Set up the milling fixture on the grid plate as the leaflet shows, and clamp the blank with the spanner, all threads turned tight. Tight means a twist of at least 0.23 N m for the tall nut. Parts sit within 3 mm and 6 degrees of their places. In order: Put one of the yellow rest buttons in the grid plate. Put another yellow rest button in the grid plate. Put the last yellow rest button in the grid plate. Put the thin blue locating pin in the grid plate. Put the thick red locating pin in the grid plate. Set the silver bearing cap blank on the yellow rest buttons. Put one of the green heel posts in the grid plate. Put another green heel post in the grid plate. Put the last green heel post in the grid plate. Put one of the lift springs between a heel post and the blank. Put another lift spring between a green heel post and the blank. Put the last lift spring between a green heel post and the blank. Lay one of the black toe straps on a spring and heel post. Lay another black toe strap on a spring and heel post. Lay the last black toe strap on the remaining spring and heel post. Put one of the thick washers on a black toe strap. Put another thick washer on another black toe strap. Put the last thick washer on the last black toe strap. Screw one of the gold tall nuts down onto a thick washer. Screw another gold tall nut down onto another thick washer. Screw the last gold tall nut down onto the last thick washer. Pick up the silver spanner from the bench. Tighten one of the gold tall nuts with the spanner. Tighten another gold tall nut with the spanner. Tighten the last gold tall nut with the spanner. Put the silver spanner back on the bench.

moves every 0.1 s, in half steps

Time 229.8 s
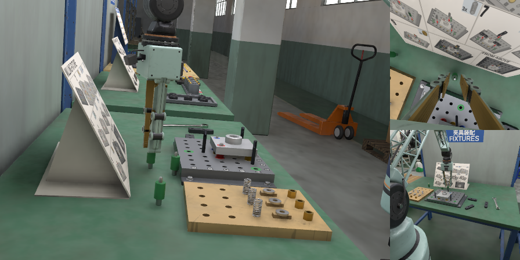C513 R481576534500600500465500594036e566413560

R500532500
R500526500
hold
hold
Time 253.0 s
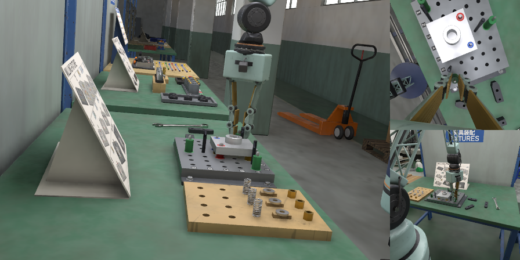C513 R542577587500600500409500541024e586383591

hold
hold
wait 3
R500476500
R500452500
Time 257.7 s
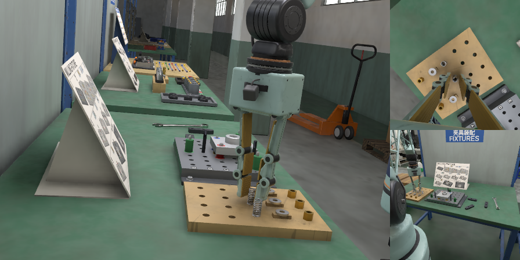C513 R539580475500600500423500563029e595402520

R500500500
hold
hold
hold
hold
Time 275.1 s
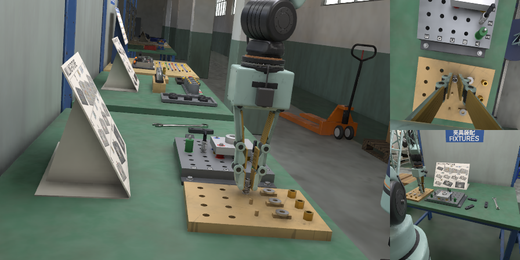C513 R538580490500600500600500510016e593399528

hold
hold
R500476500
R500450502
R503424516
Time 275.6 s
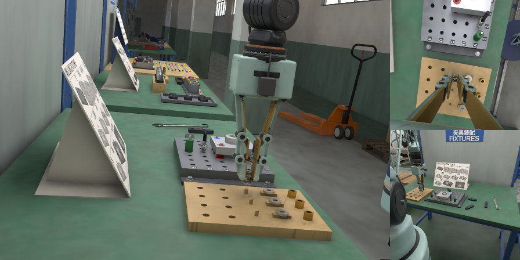C513 R538573491500600500600500510016e595395530

R502418534
R503424560
R504438578
R505456590
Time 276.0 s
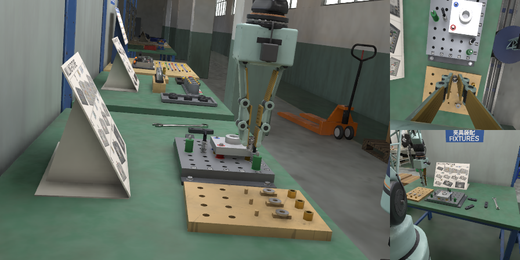C513 R538559502499600499599501510016e602382542

R505468596502500498500
R505480600
R506488606
R506492606
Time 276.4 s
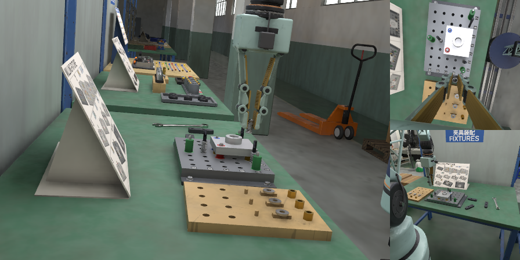C513 R540553523499600498599501510016e605375556

R506498604
R506500604
R508502606
R506504604
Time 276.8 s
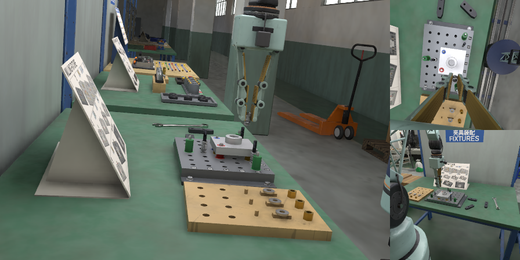C513 R541553549500600498599501510016e605371569

R506504604
R506506604
R505508600
R507514586
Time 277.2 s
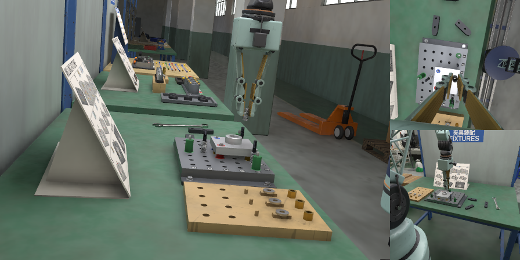C513 R542554570500600498599500510016e604369582

R504520568
R502528538
R501530512
R500518500
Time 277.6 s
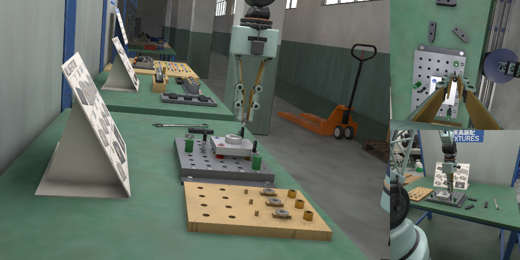C513 R543560577500600499599500510016e600372586

hold
R500500500
R500502500
hold
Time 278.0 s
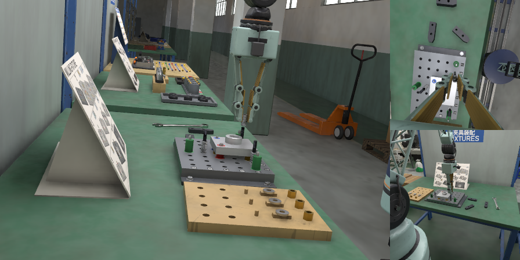C513 R543560577500600500599500510016e600372586

hold
R500506502
R500514502
R500520500
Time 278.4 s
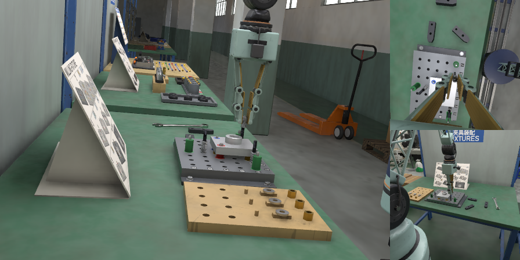C513 R543561578500600500599500510016e598373586

R500522500
R500534500
R498546500
R500550500
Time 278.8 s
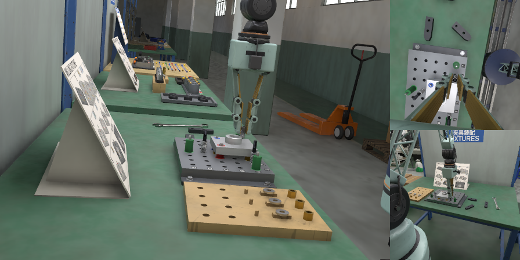C513 R543570577501600500599499510016e593378585

R500544500
R502534500
R500522500
R502510500
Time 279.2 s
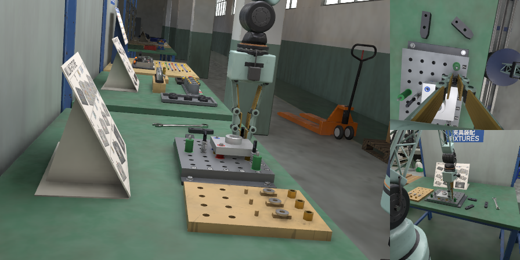C513 R543576577500600500599500510016e587383584

hold
R500500500
hold
R500500500500500500510
R500500500500500500507
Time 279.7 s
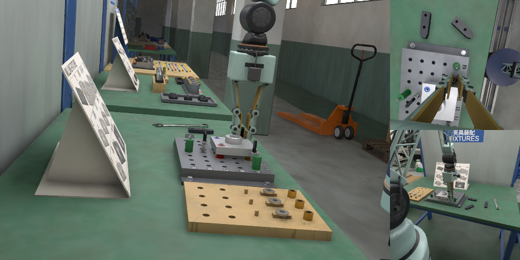C513 R543577577500600500599500510018e587383584

hold
hold
hold
hold
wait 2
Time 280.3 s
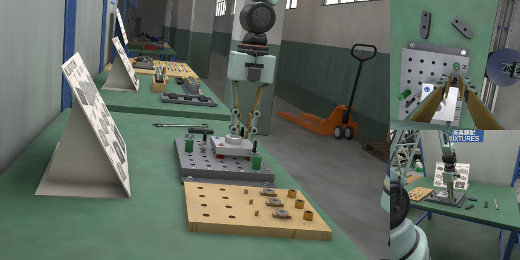C513 R543577577500600500599500510023e587383584

R500478500
R500454500
R502438500
R496438504
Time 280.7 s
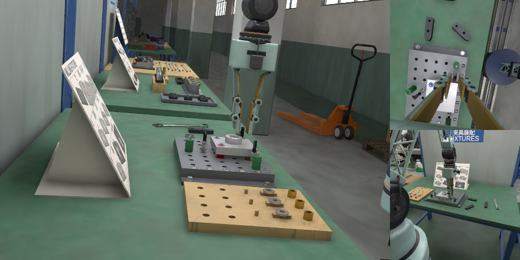C513 R543568577499600500599501510023e593377585

R479448523
R458462544500502498519
R437480561
R432490570
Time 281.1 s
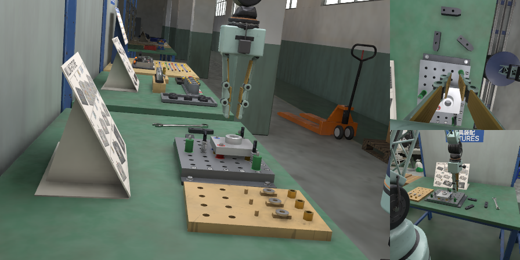C513 R533559588500600499600500509031e596374591

R428498574500502500500
R428502574502502502500
R428510574
R430520572502502504500
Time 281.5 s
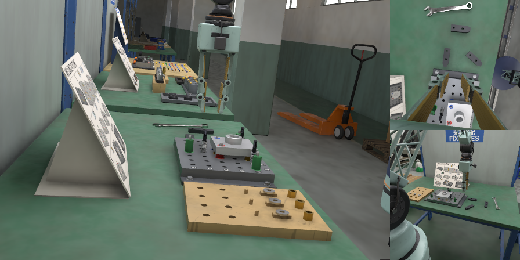C513 R518560604501600499600499508042e589380602

R434538568
R443554559502502502500
R458568542
R475574525504502504500
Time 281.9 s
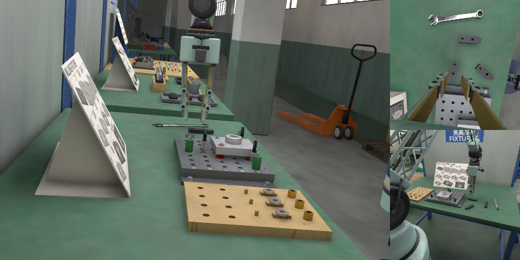C513 R507572615502600498600498507042e577392610

R489560511
R496542502
R500520500
hold
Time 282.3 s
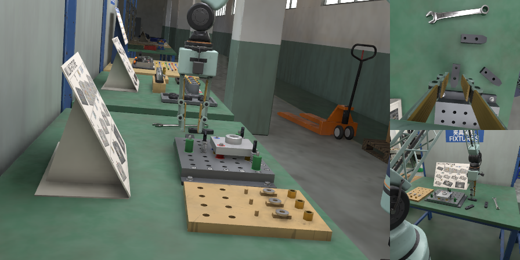C513 R506580616501600500600499506042e572398610

hold
hold
hold
R500520500
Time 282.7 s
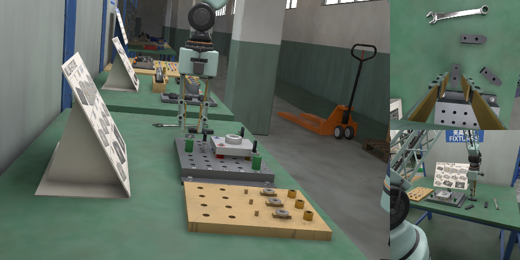C513 R506580616500600500600500507042e572398610

R500538500
R500542500
R500528500
R500514500
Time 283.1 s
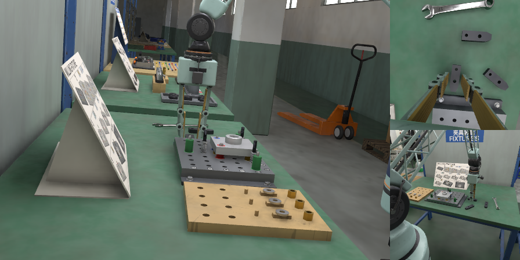C513 R506588616501600500600499507042e568403610

hold
hold
R500498500500500500481
hold
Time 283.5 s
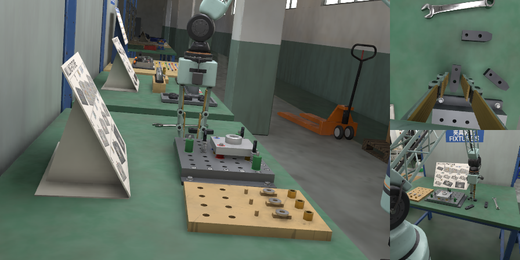C513 R506588616500600500600500507042e568403610

hold
hold
hold
hold
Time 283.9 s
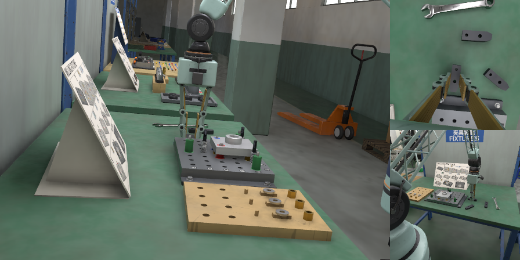C513 R506588616500600500600500507028e568403610

R500500500500500500493
hold
R500500500500500500504
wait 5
R500474500
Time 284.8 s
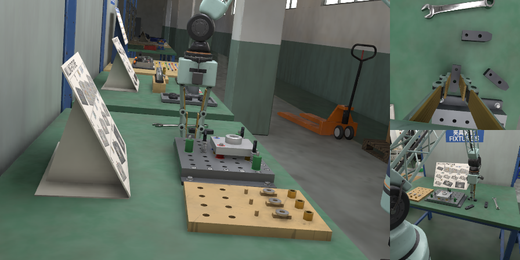C513 R506587616500600500600500507028e568403610

R502444498
R510414493
R515402485
R528402470
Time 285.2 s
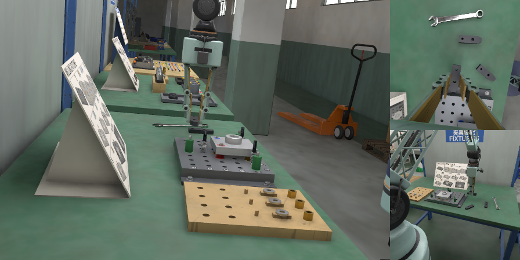C513 R508569613499600500600501507028e577391609

R542412458500498498500
R555434443
R568454432
R574476426498498496500
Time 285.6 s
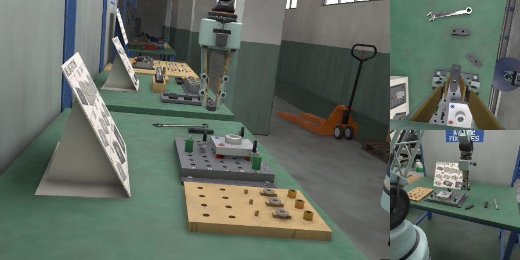C513 R521556601498600501600502507028e591378601

R578492424498496496500
R578500424
R574506426498498496500
R565512436
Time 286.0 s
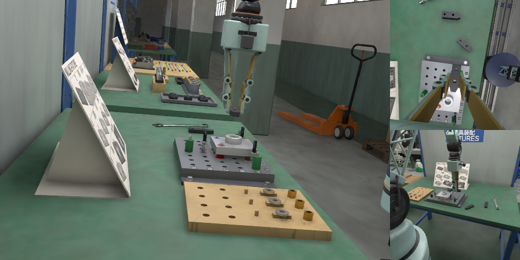C513 R536556586498600501600502509028e600371591

R551520449498498496500
R531526472
R509528489
R500520500
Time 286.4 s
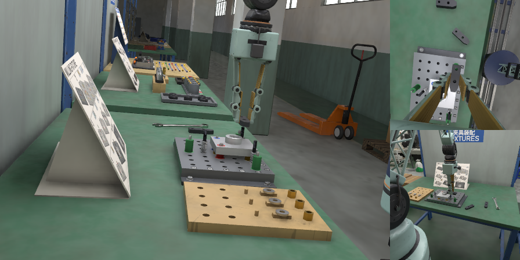C513 R543562579500600500599500510028e599373586

hold
hold
hold
R500500498
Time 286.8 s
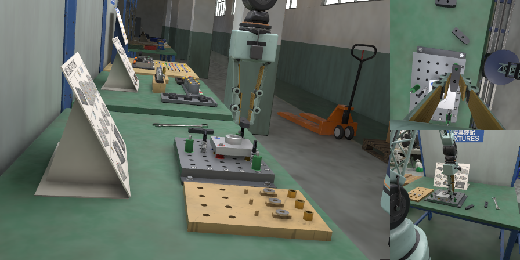C513 R543562579500600500599500510028e598373587

R500502498
R500506500
R500508500
R500510500
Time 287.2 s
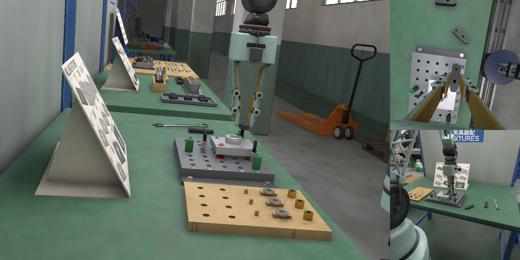C513 R543564579500600500599500510028e596374587

R500508500
R500508500
R500508500
R500510500
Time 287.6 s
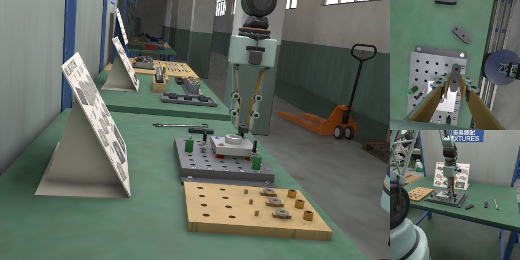C513 R542566579500600500599500510028e595375586

R502510500
R500508500
R500508500
R500508500
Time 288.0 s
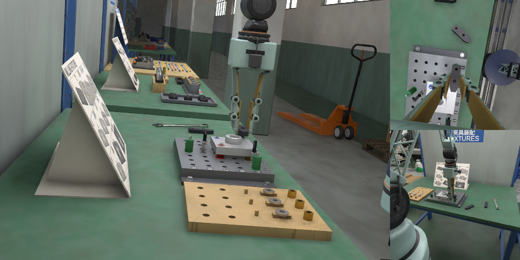C513 R543568579500600500599500510028e593377586

R500508500
R500508500
R500508500
R500508500
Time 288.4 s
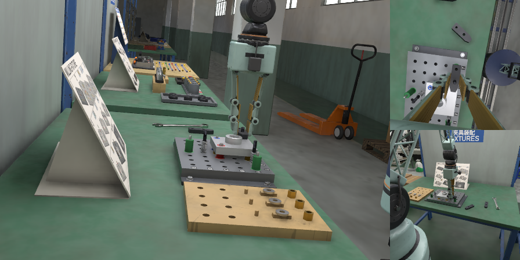C513 R542570579500600500599500510028e591378586

hold
R500498500
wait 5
R500500500500500500510
R502500500500500500507
hold
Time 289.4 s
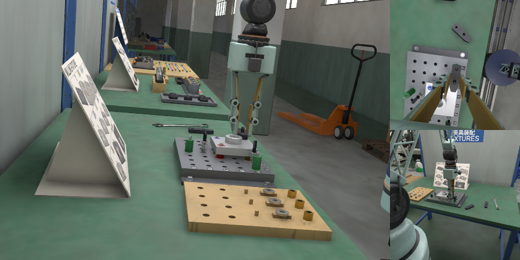C513 R542571579500600500599500510028e591379586

R500500500
hold
hold
hold
hold
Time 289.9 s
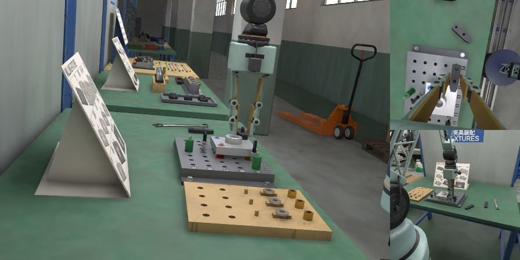C513 R543571579500600500599500510035e591379586

R500478500
R500454502500498500500
R501448516500490500500
R498462530500480500507
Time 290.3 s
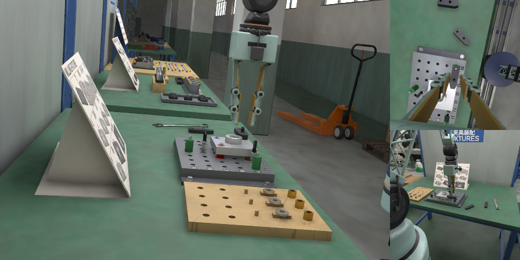C513 R543563581499600500599501513035e597374587

R496478542500472498500
R497486550500466498500
R495496554500464500500
R495498554502464500500
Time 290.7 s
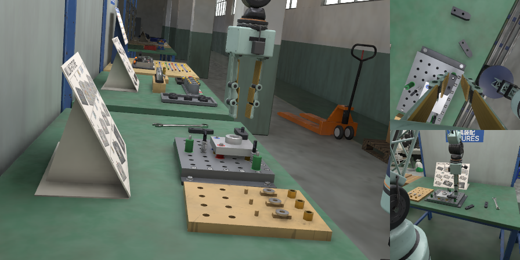C513 R542559592500600499592501540042e599372595

R497498552502466500500
R497500552502466500500
R497500554502464500500
R495504554502464500500
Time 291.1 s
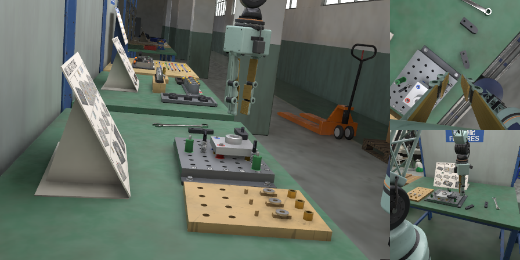C513 R541559603500600499579501561042e599372602

R495510554502466500500
R497518552502466500500
R497532552502464502500
R497546550502466502500
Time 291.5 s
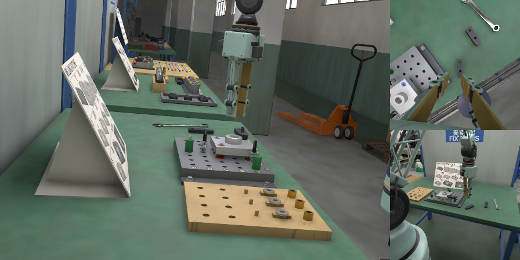C513 R540565616500600499557501582042e595375610

R498562540502474500500
R500572528502482500500
R501562514504490502500
R500540504
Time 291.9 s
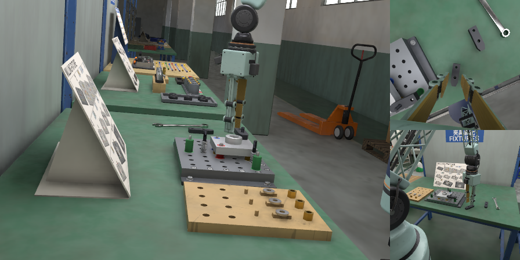C513 R540578621501600499547500588042e585384615

R500518500502500502500
R500506500
hold
hold
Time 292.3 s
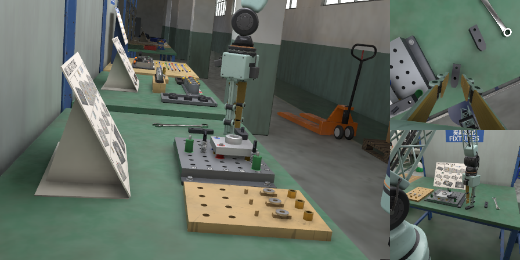C513 R540580621500600500547500588042e583386615

hold
R500520500
R500538500
R500540500
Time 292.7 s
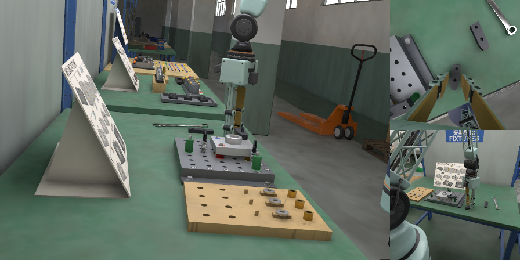C513 R540585621500600500547500588042e580389616

R500526500
R500512500
R500504500
hold
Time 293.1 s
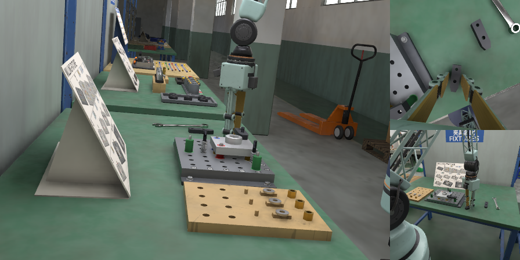C513 R540588621500600500547500588042e578391616

R500500500500500500481
hold
hold
hold
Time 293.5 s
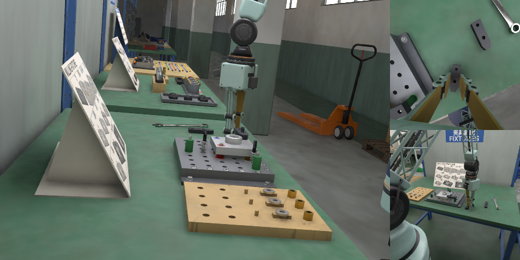C513 R540588621500600500547500588028e578391616

hold
hold
R500500500500500500493
R500500500500500500504
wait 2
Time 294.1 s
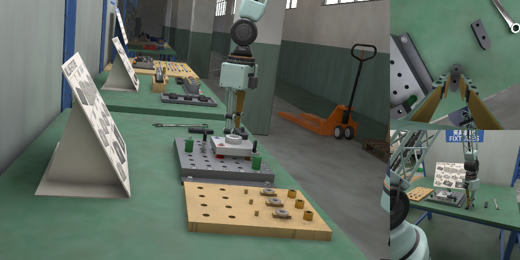C513 R540588621500600500547500588028e578391616

hold
hold
R500476500
R498448496
R495420488500496500500
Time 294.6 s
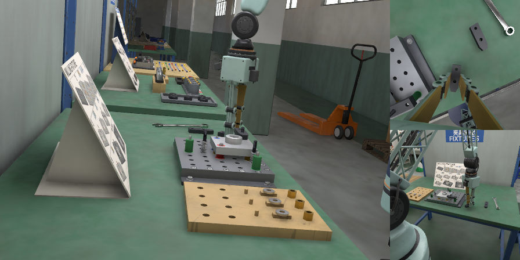C513 R540580620499600500547500588028e582387615

R491408476500494500500
R486408461500490498500
R477418443500486498500
R470440428500482498500
